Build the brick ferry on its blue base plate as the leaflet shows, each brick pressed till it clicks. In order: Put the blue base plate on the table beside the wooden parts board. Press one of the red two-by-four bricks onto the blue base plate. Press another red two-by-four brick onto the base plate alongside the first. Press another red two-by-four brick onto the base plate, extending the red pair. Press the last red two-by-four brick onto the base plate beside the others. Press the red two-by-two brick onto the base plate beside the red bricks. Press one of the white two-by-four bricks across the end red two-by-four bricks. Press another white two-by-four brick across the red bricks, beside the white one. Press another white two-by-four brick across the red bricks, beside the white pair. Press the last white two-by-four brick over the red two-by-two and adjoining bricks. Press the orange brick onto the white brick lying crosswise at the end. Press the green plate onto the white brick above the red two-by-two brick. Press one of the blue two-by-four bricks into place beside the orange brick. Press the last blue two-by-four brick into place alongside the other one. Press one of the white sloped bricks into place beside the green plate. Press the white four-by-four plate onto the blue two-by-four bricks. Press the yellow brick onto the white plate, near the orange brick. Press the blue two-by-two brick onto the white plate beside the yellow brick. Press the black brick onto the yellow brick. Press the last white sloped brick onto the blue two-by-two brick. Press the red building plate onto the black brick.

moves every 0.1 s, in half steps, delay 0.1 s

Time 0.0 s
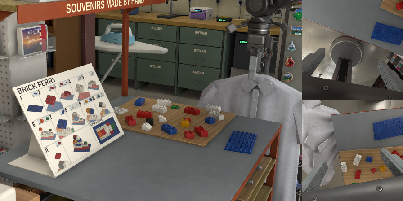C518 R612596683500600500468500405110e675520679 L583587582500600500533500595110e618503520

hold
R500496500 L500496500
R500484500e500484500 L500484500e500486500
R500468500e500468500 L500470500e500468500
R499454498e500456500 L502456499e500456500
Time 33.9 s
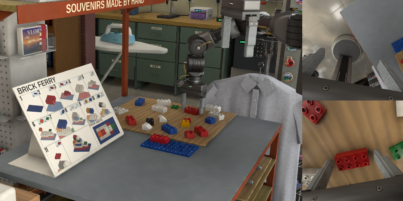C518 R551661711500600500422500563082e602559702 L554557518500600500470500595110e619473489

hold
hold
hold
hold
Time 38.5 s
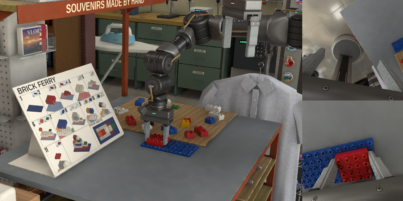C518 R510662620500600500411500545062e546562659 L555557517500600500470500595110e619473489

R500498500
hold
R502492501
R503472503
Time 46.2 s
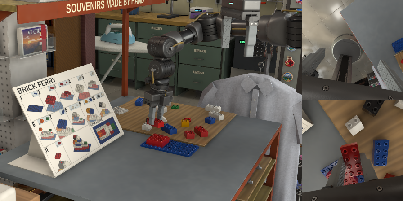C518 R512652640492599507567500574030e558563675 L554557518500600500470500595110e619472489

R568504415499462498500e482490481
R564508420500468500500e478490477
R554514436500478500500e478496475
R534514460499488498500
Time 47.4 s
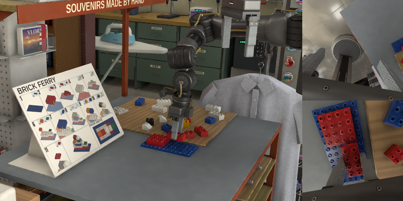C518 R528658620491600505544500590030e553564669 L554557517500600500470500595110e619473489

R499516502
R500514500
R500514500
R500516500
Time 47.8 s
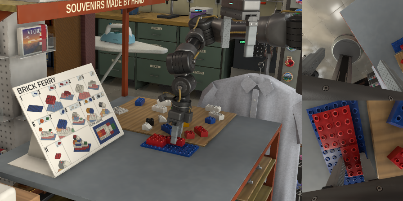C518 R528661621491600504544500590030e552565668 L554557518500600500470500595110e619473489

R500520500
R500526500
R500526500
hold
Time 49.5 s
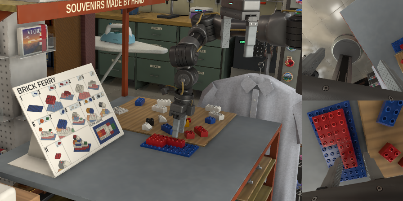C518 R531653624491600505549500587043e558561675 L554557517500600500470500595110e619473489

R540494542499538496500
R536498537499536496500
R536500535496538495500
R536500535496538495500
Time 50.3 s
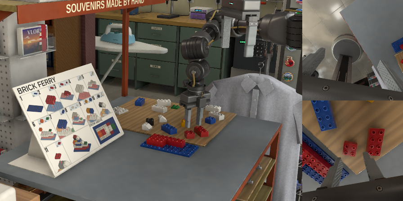C518 R546651640498600502586500551043e575560689 L554557518500600500470500595110e619473489

R539510540498530499500
R536514537498522499500
R522512523499512498500
R507504508
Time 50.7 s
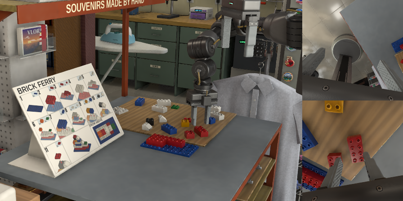C518 R554653648500600500594500533043e584560695 L554557518500600500470500595110e619473489

hold
hold
hold
R501508502
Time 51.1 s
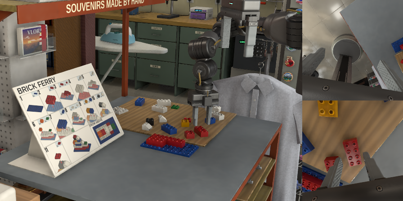C518 R554654648500600500595500532043e584560694 L554557517500600500470500595110e619473489

R501518504
R501518502
R500514500
R502512499
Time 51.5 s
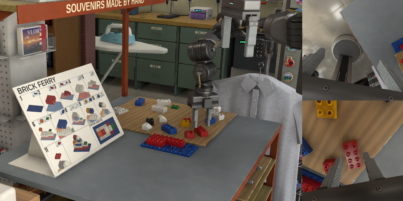C518 R554656649500600500595500532043e583560694 L554557518500600500470500595110e619473489

R502510499
R500506500
R500502500
hold
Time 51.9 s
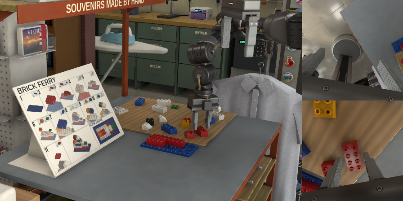C518 R554658649500600500595500532043e583561694 L554557518500600500470500595110e619473489

R502500499500500500468
R500500500
hold
hold
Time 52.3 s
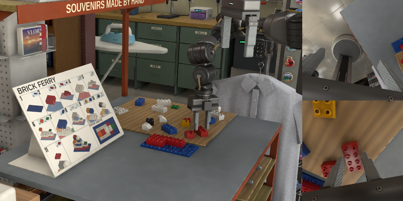C518 R554658649500600500595500532024e583561694 L554557518500600500470500595110e619473489

hold
hold
R499496498
R499476498
R496454493500498500500
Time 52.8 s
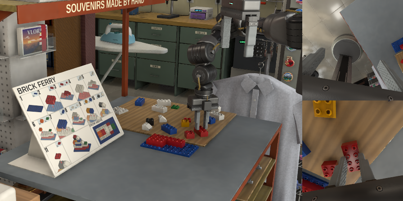C518 R554657649500600500595500532024e583560694 L554557518500600500470500595110e619473489

R486450481500494500500
R476460468500488500500
R463474453500478500500e448492472
R454486445500470500500e436492461
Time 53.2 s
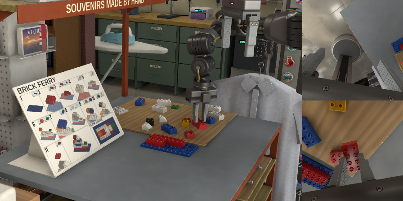C518 R550648643500600500591500540024e578559691 L555557518500600500470500595110e619473489

R454496445500464500500
R457502448500462500500
R462502451500462500500
R463502453501464502500
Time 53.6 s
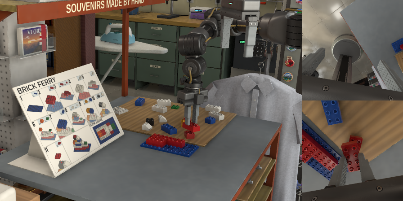C518 R541648632500600500578500563024e566559682 L554557517500600500470500595110e619472489

R463502453501464502500e451490456
R460504451500462500500e449486451
R457502448500462500500e451488448
R454506445498464501500
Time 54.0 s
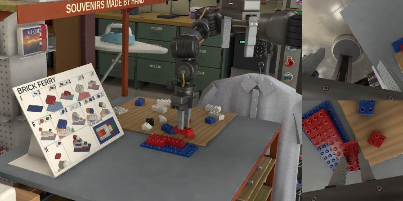C518 R532649622500600500559500581024e555557673 L554557518500600500470500595110e619473489

R457512446498470501500
R461514453500478500500
R476512470
hold
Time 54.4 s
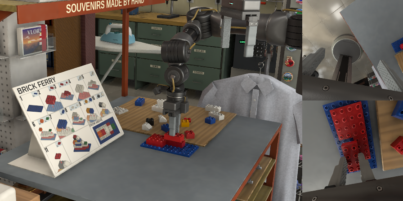C518 R525651613500600500545500589024e548558663 L554557517500600500470500595110e619473489

hold
hold
hold
R500498500500498500500
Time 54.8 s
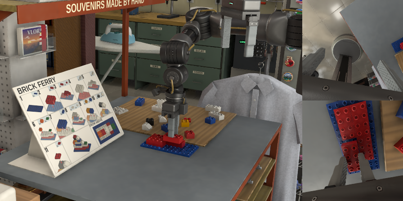C518 R525651613500600500545500589024e548558663 L554557518500600500470500595110e619473489

R500502500
R500512500
R498522501
R497524503
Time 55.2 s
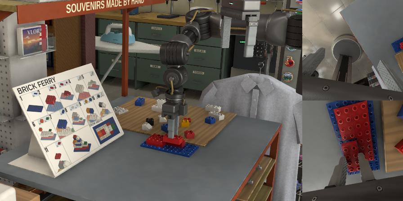C518 R524654613500600500544500590024e548560663 L554557518500600500470500595110e619473489

R497520505
R499516502
R500512500
R501510498
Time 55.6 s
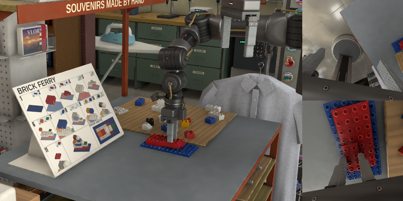C518 R524657614500600500544500590024e548562662 L554557518500600500470500595110e619473489

R502510499
R500506500
hold
hold
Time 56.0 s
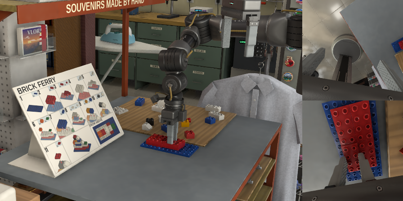C518 R524658613500600500544500590024e548562662 L555557517500600500470500595110e619473489

hold
R500502500
R500498500500500500510
R500498500500500500507
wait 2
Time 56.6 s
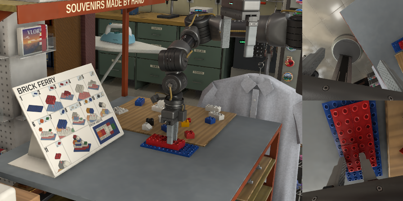C518 R524658613500600500544500590031e548562662 L554557518500600500470500595110e619473489

R500496500
R500492500
R502488499
hold
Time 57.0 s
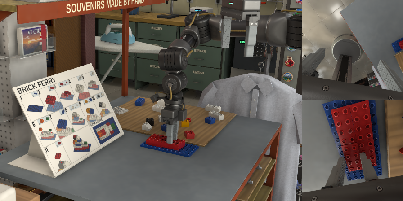C518 R524657613500600500544500590031e548561662 L554557517500600500470500595110e619473489

R501496498
hold
R499500498500500500478
R500500500
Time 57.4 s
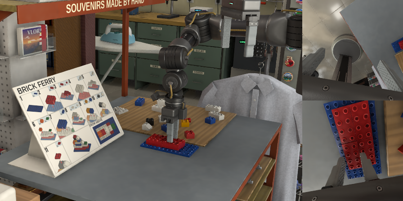C518 R524656613500600500544500590031e548561662 L554557517500600500470500595110e619473489

hold
hold
hold
hold
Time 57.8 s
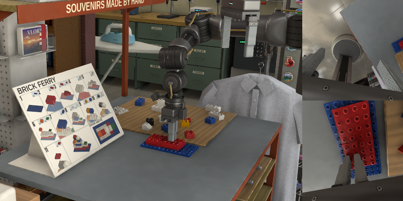C518 R524656613500600500544500590008e548561662 L554557518500600500470500595110e619473489

R500502500
R500508500
R500512500
R500510500
R500508500
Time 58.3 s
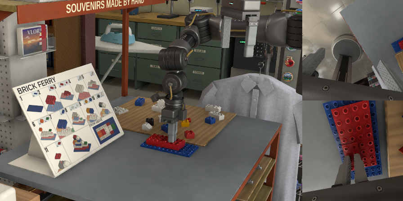C518 R524657613500600500544500590009e548562662 L554557518500600500470500595110e619473489

R500512500
R500516500
R500518500
R500520500
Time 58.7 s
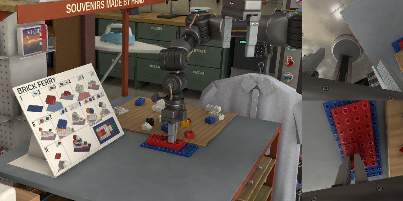C518 R524657613500600500544500590009e548562662 L555557517500600500470500595110e619473489

hold
hold
hold
hold
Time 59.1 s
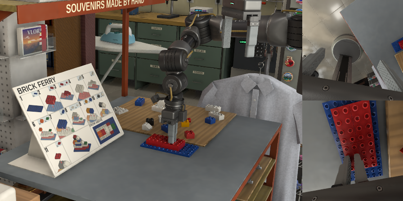C518 R524658613500600500544500590009e547562662 L555557517500600500470500595110e619473489

R504498505
R507482510500498500540
R516472526498492501540
R529474539498482501540
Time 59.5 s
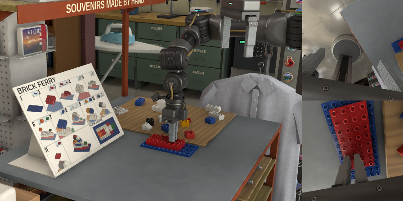C518 R525655615500600500542500591018e549561665 L554557517500600500470500595110e619473489

R535482548500472500532
R532490545500468500500
R527494540500466500500e529486535
R524496539500464500500e528486531
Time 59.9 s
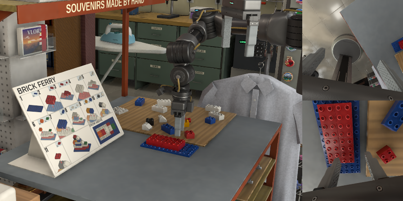C518 R532653625500600500522501598050e557559674 L555557518500600500470500595110e619473489

R524496537500464500500e530496531
R526496536500466500500e533500532
R529496539500466500500
R529498541500466500500
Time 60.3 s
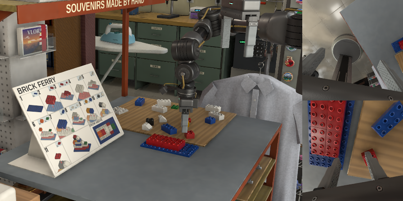C518 R537652632499600499497500600050e564558681 L554557517500600500470500595110e619472489

R529506541502472499500
R526512536502480499500
R515510523500488500500
hold
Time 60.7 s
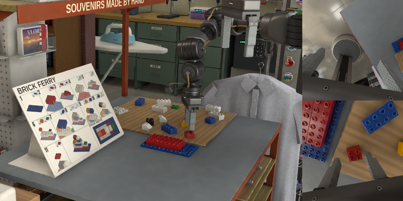C518 R542653639500600500481500598050e570558686 L554557518500600500470500595110e619473489

hold
hold
hold
R500514500
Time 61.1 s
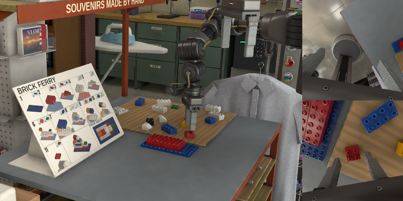C518 R542653639500600500481500598050e570558686 L554557517500600500470500595110e619473489

R500528500
R501534502
R498528501
R500522500
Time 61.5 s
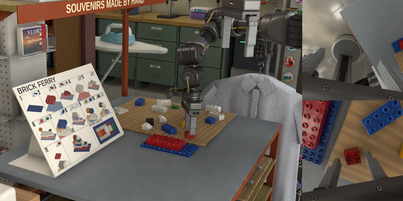C518 R542659640500600500481500598050e569560685 L554557518500600500470500595110e619473489

R500514500
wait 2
R502500499
R502500499500498500467
hold
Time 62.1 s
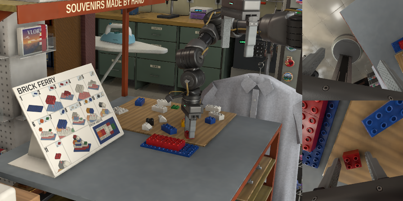C518 R542661640500600500481500598050e569561685 L554557518500600500470500595110e619473489

hold
hold
hold
hold
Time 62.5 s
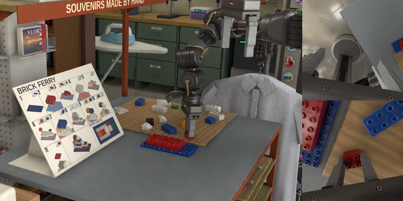C518 R542661640500600500480500598030e569561685 L554557518500600500470500595110e619473489

R499488498
R499468496
R498458486500504500500
R496462472500508500500
